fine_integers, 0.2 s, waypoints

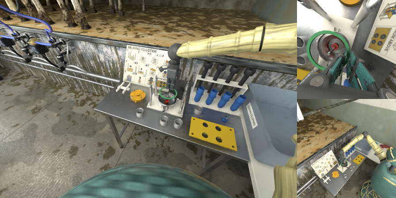R 741 -81 135, 0 -1 -100, 96 -28 0, 12. Camera 131 7 622, 70 7 -71, 10 -100 0
74085,-8124,13518,25129,18762,-79,1218

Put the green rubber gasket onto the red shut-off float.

74104,-8162,12290,24926,19012,-71,789
